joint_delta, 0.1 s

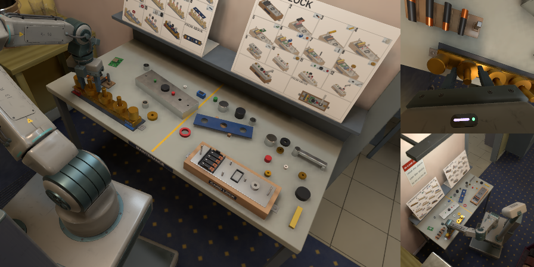R joints -82 55 -72 105 57 67 160, 471 280 57, 0 0 -100, 17 -99 0, 49. Torso joints 486. Base. Camera -171 -319 745, 65 15 -75, 34 -93 11

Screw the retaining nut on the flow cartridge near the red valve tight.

R500501500500501501505511 B500500500
